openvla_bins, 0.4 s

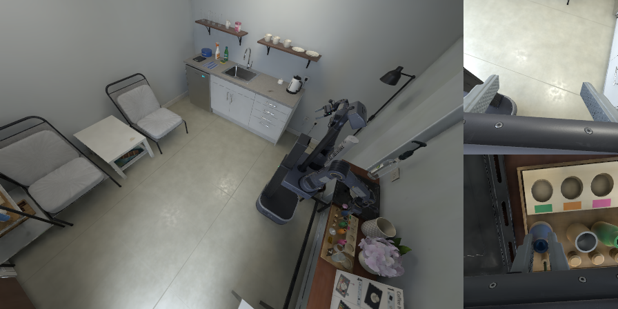R 879 423 1150, 5 68 73, -55 64 -55, 18. L 825 -389 1503, -73 24 64, 29 -75 60, 110. Base. Camera 2167, 9 -60 -79

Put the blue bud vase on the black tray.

130 122 121 128 128 128 0 134 129 129 124 136 135 253 128 128 128
